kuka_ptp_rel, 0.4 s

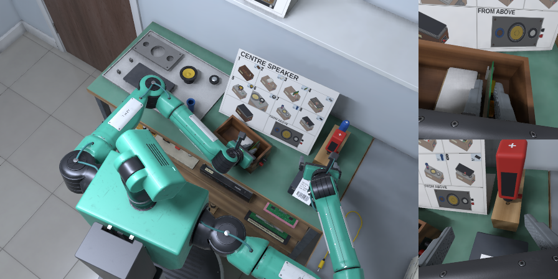R joints 98 101 -100 133 -116 44 31, 496 -440 171, 75 14 -65, 19 -98 0, 110. L joints 82 -2 -104 107 -153 84 98, 503 -188 64, 72 -27 -63, -35 -94 -1, 18. Torso joints 615. Base. Camera -238 -324 1506, 43 19 -88, 41 -91 1

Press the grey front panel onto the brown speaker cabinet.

R: PTP_REL {A1 -0.10, A2 -0.03, A3 -0.20, A4 0.02, A5 -0.35, A6 -0.18, A7 0.21}
L: PTP_REL {A1 3.32, A2 2.74, A3 2.64, A4 3.08, A5 3.50, A6 0.50, A7 -1.53}
SET_torso({t1 1.6})
